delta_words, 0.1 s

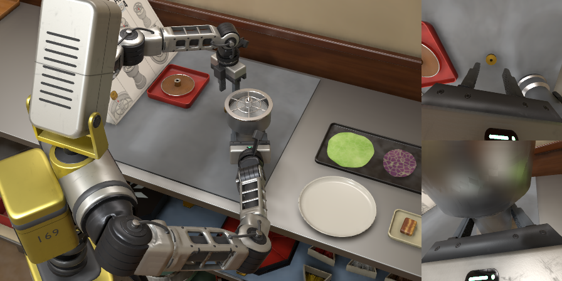R 69 1168 1192, 0 17 98, 100 0 0, 74. L 17 1158 1368, 1 100 1, 65 0 -76, 50. Base. Camera 1250, -2 71 71, 100 3 0

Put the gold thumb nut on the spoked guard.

R right 0 close 10 L down 29 away 1 ccw 1 tipleft 1 B500500500
